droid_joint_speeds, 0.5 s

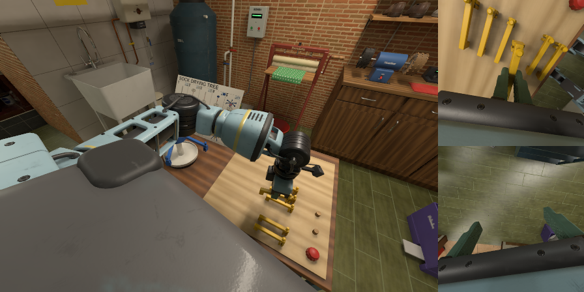R joints 113 74 -72 112 -76 114 -79, 367 -404 1197, 1 1 -100, 86 51 1, 110. L joints 94 26 -94 100 -100 83 4, 442 81 939, 1 -1 -100, -94 -33 0, 11. Torso joints 496. Base. Head 39 44. Camera 106 51 1425, 56 46 -69, 63 -78 0

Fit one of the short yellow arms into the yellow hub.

[0.00, 0.00, 0.00, 0.00, 0.00, 0.00, 0.00, 0.00, 0.13, 0.54, 0.14, 0.21, 0.16, 0.15, 0.21, 1.00, 0.000, 0.000, 0.000, 0.000, 0.00, 0.00]
